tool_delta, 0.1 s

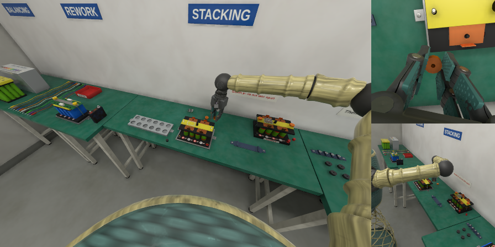R 192 520 596, 0 100 0, -75 0 67, 22. Camera 644, 0 70 71, 100 0 0

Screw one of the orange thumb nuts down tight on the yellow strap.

R528492492501501482495
